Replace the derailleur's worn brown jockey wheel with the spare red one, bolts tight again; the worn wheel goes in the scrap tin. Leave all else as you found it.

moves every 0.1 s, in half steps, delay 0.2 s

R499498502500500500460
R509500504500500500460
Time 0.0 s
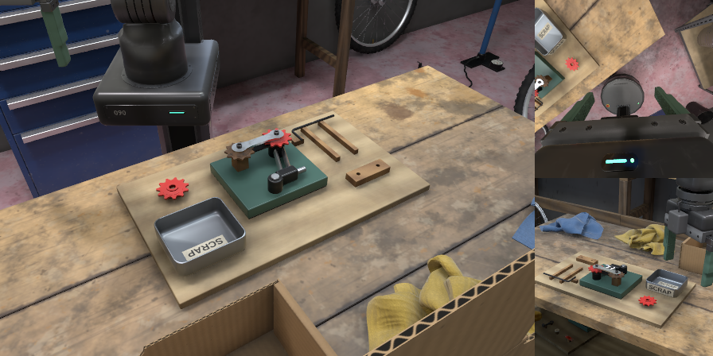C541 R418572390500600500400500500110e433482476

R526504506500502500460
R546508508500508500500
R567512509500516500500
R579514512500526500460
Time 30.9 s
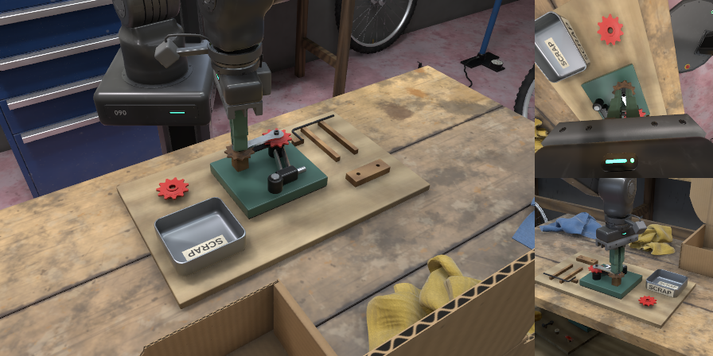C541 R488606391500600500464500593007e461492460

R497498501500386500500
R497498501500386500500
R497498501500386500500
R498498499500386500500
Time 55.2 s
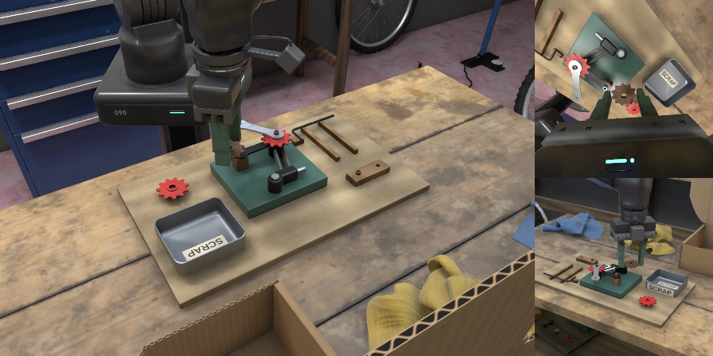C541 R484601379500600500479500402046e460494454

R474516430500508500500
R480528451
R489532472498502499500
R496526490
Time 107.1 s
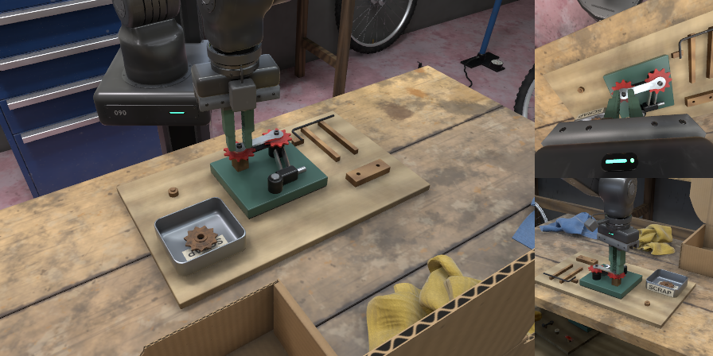C541 R488606391500600500595500531013e461492460

hold
hold
hold
R497498501500508500500
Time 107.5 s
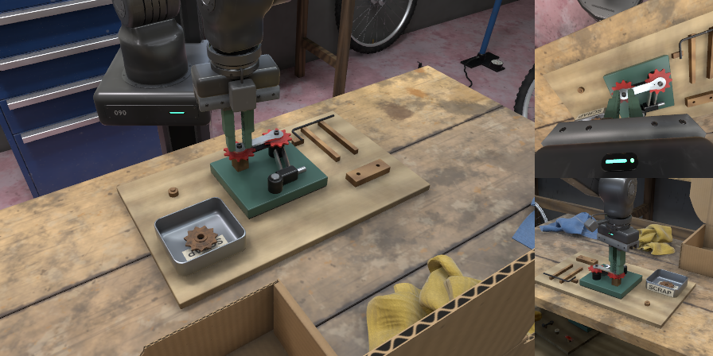C541 R488606391500600500595500531008e461492460

R497498501500548500500
R497498501500594500500
R497498501500614500500
R497498501498616499500
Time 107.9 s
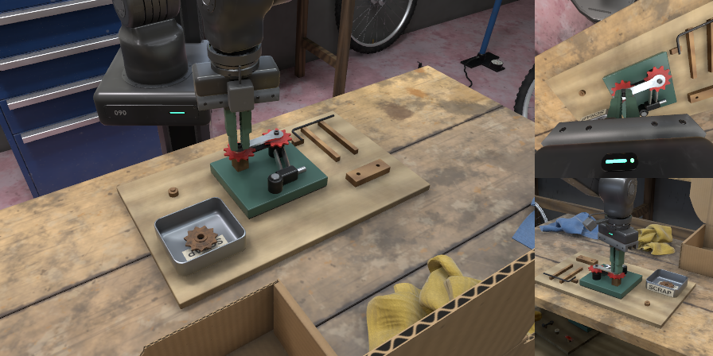C541 R488606391500600500599500515007e461492460

R497498501498616499500
R497498501500616500500
R497498501500618500500
R497498501500618500500
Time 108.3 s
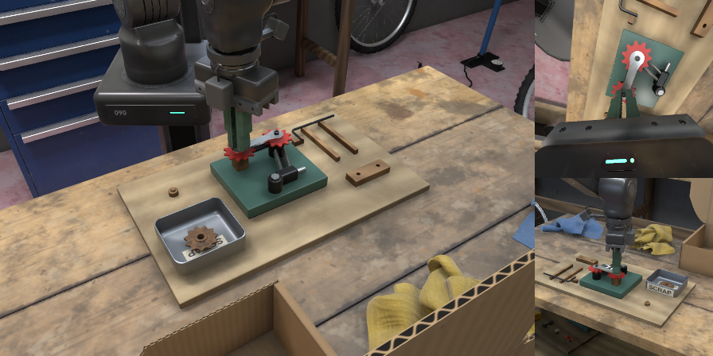C541 R488606391500600500575500434007e461492460

R497498501500616500500
R497498501500616500500
R497498501500618500500
R499498502500618500500
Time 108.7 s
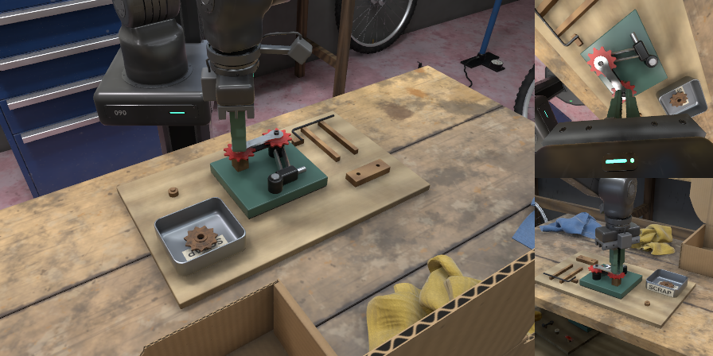C541 R488606391500600500506500400006e461492460

R499498502500616500500
R497498501500616500500
R497498501500618500500
R497498501500618500500
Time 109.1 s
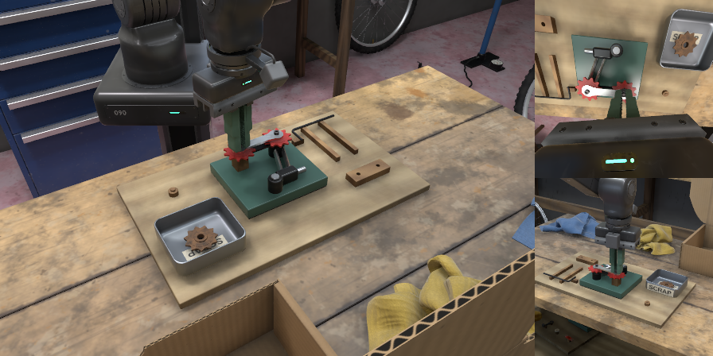C541 R488606391500600500419500442006e461492460

R499498502500616500500
R499498502500616500500
R499498502500618500500
R499498502498618499500
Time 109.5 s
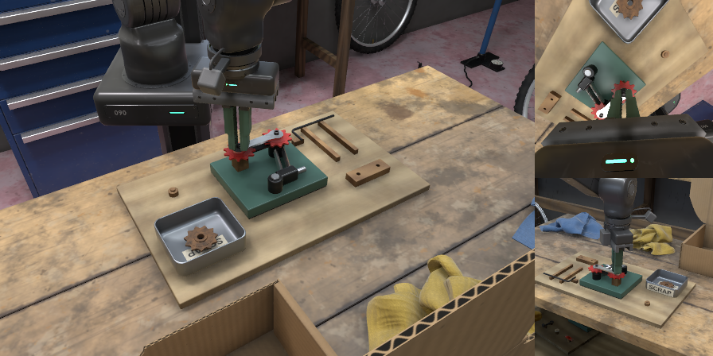C541 R488606391500600500404500527006e461492460

R497498501498618499500
R497498501500618500500
R499498502500618500500
R499498502498618499500
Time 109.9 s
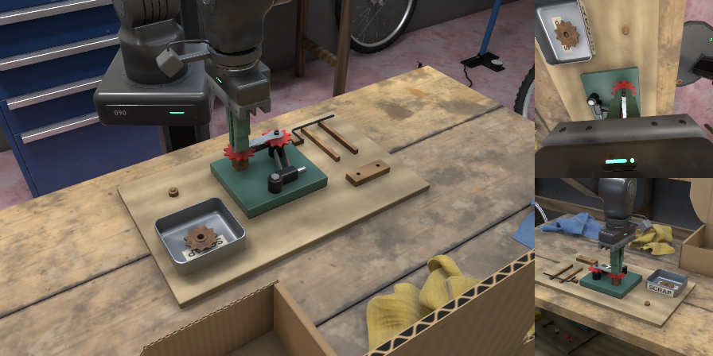C541 R488606391500600500461500592007e461492460

R499498502498618499500
R497498501500610500500
R497498501500568500500
R499498502500524500500
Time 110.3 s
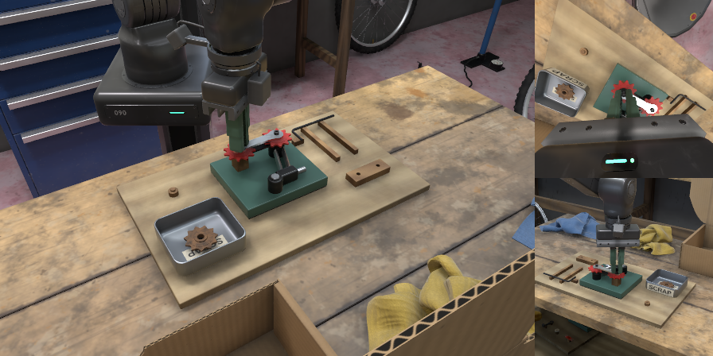C541 R488606391500600500548500588007e461492460

hold
hold
R499498502500500500511
hold
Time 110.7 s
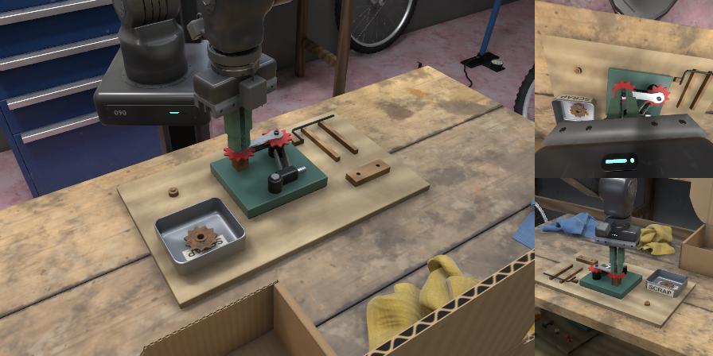C541 R488606391499600500572500569007e461492460

hold
hold
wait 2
R497496503498498499500
R500486504498488499500
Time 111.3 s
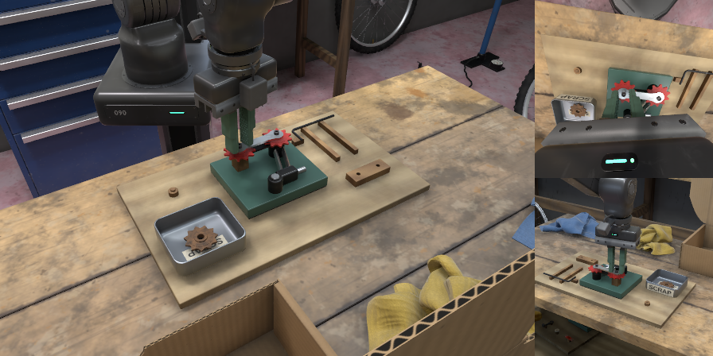C541 R489606391499600500572500570018e461492460

R504478506500472500500
R510480508500444500500
R513488510500418500500
R513492510500406500500
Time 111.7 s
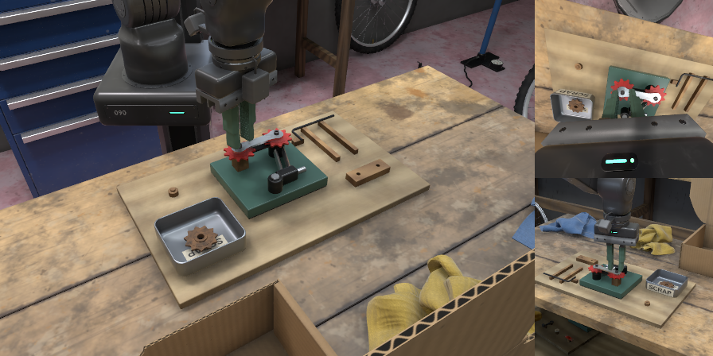C541 R489604391500600500564500577018e461491461

R511496511500402500500
R511496511500402500500
R510496508502404501500
R510498508502404501500
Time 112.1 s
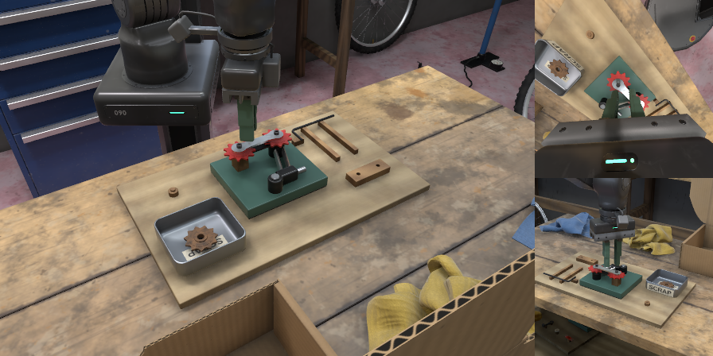C541 R492602393500600500501500600018e461490463

R510500508501404498500
R510498508501404498500
R508498507500402500500
R508498507500402500500
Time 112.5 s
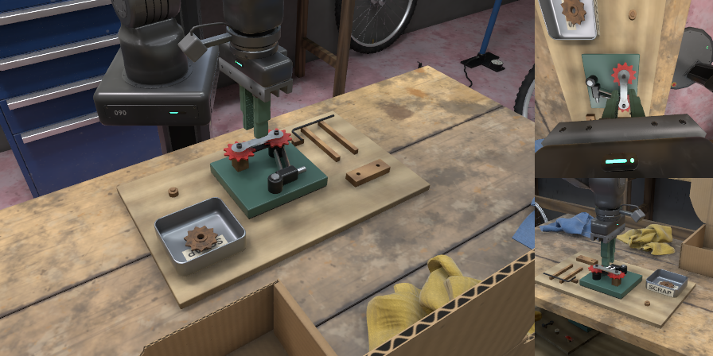C541 R494602395500600500441500580018e462490464

R509500510500404500500
R510500508500404500500
R510500508500404500500
R512500509500404500500
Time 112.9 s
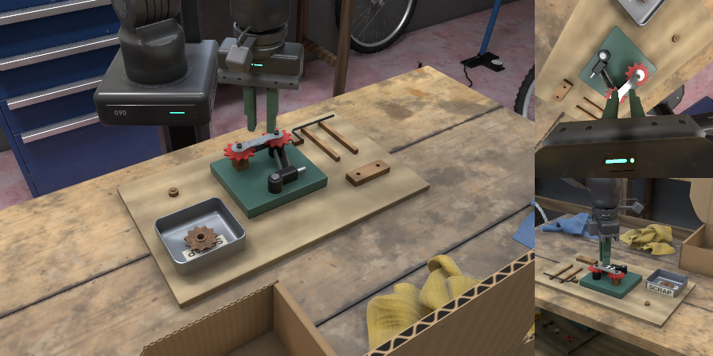C541 R497602396500600500400500510018e463490464

R511502511500402500500
R513506511500404500500
R515510512500412500500
R512514509500444500500
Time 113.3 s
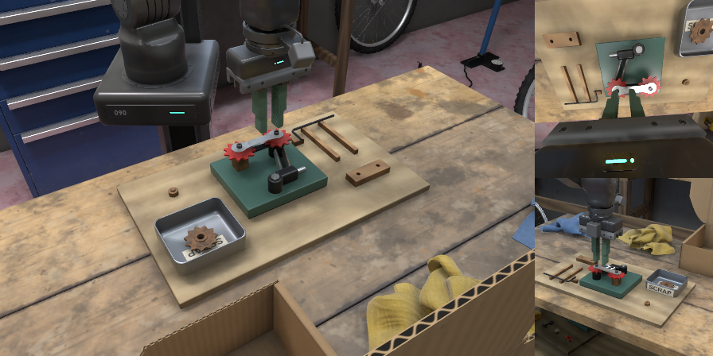C541 R500602398500600500420500440018e464490465

R505516504500476500500
R499510502
R497502501
hold
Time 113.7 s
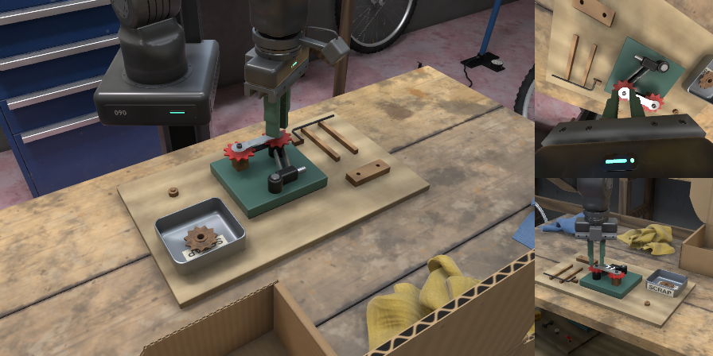C541 R503606400499600500454500411018e466491464

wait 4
R497498501
hold
hold
R497498501501500498482
hold
hold
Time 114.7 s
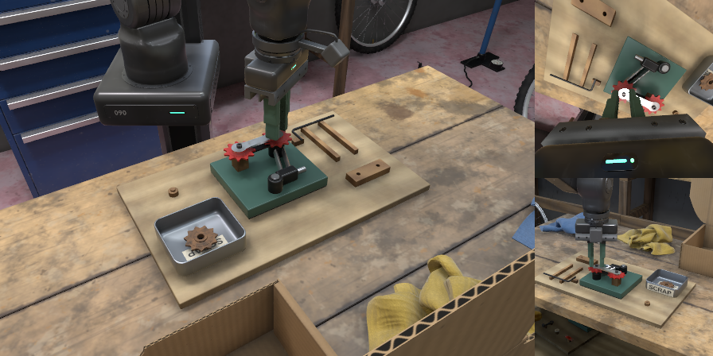C541 R502606399499600500454500411018e466492464

hold
hold
hold
R497500501500524500500
R497500501500568500500
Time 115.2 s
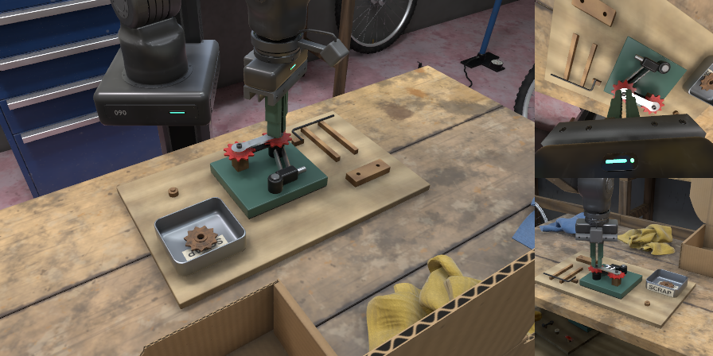C541 R502606399500600500454500411006e466492464

R497500501500598500500
R497500501500608500500
R497500501500608500500
R497500501500608500500
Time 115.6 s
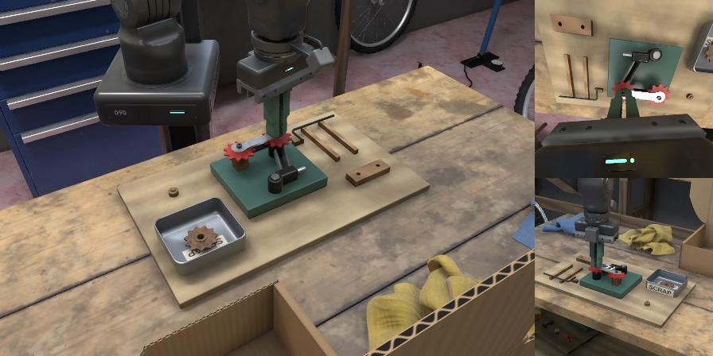C541 R502606399500600500421500439006e466492464

R497500501500608500500
R497500501500608500500
R497500501500608500500
R497500501500608500500
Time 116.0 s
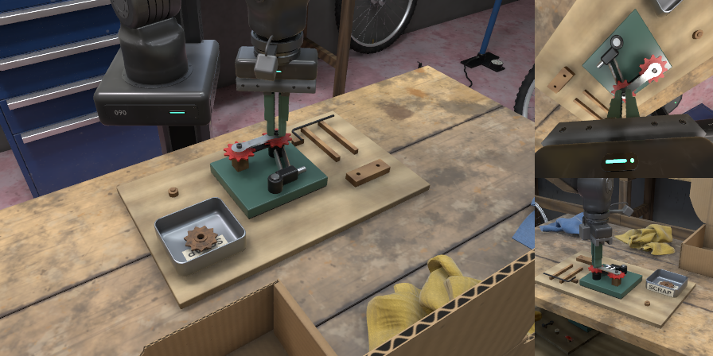C541 R502606399500600500402500518006e466491464

R497500501500608500500
R497500501500610500500
R497500501500610500500
R497500501500610500500
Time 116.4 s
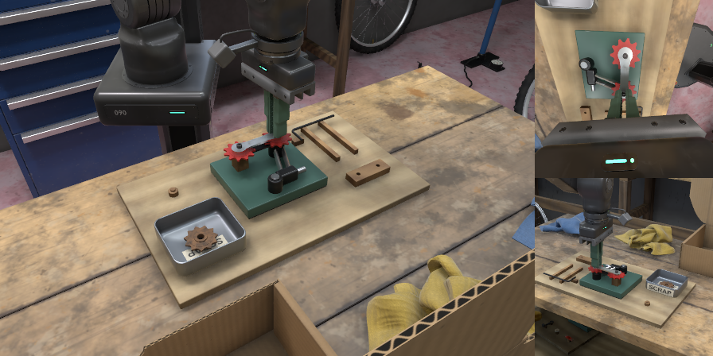C541 R502606399500600500446500584006e466491464

R497500501500610500500
R497500501500608500500
R497500501500584500500
R497500501500540500500
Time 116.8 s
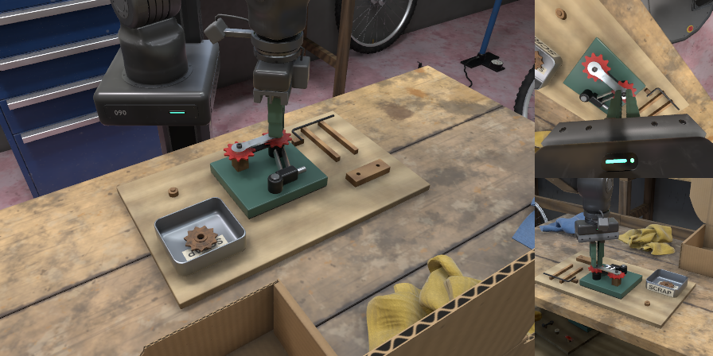C541 R502606399500600500516500599007e466491464

hold
hold
R497500501500500500524
hold
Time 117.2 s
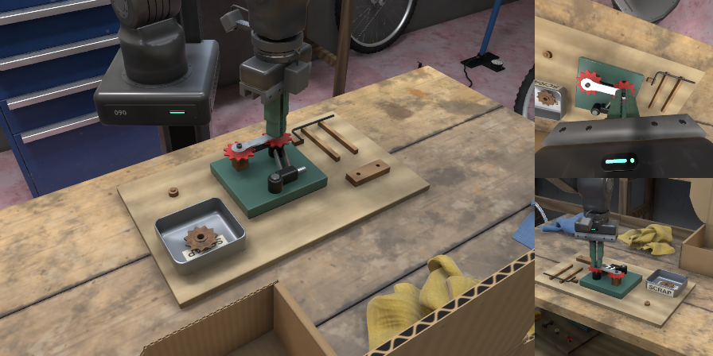C541 R502606400500600500560500580006e466491464

hold
hold
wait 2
R499496502
R499484502
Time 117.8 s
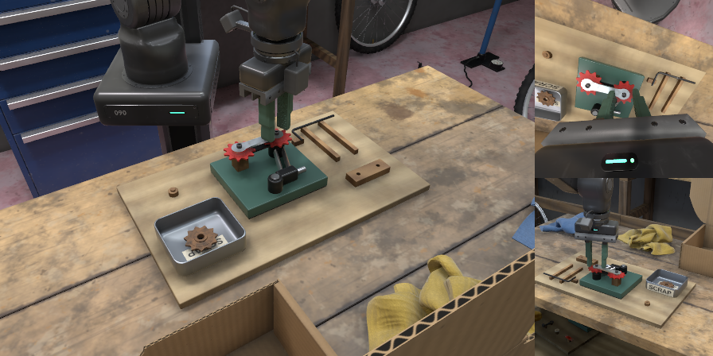C541 R502606400500600500560500580030e466492464

R497466503
R489444511500494500500
R482426519500488500500
R470420533500484500500
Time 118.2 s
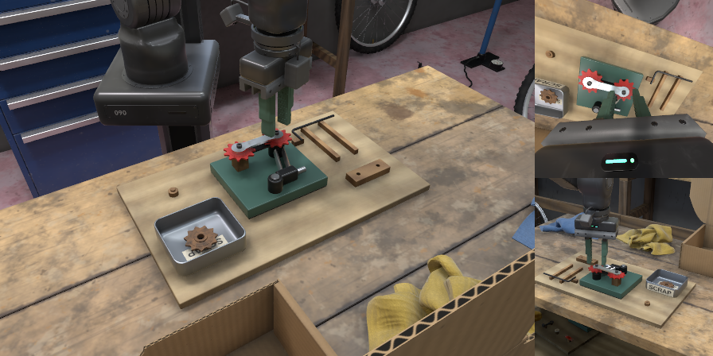C541 R502603400500600500560500580030e465490466

R461424545500480500500
R461440545500484500500
R466454536500490500500
R474470526500494500500
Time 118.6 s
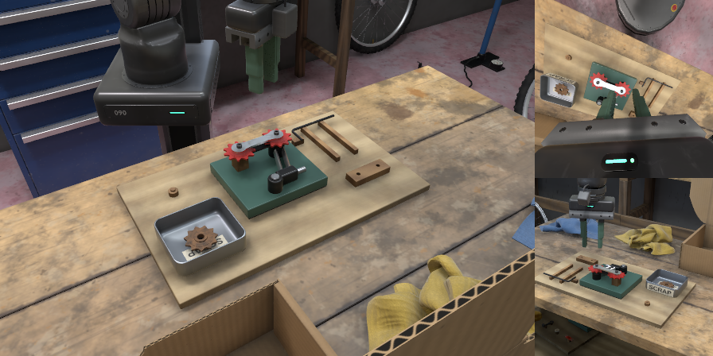C541 R496586406500600500550500587030e455484477

R483480517
R492490510
hold
hold
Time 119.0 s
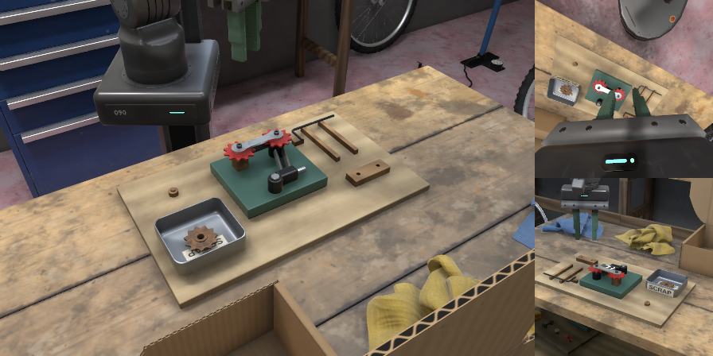C541 R491579412500600500546500589030e448482485

hold
hold
hold
R498500499
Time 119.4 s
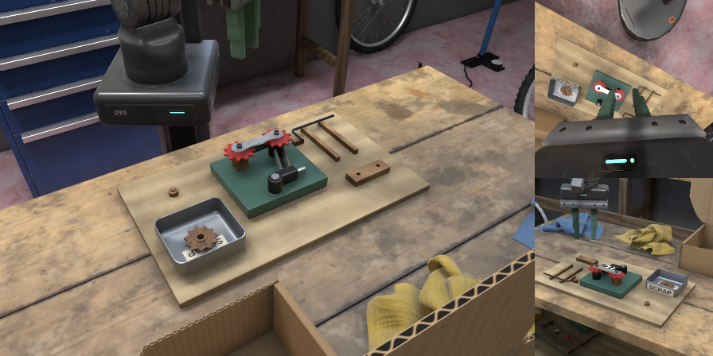C541 R491578413500600500546500589030e447481485

hold
R500500500
hold
hold
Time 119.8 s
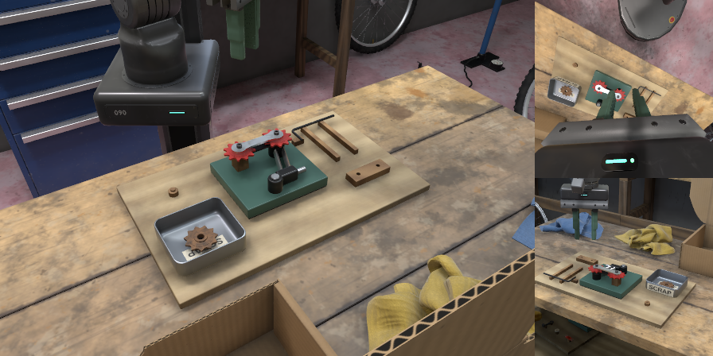C541 R491579412500600500546500589030e447481485

done
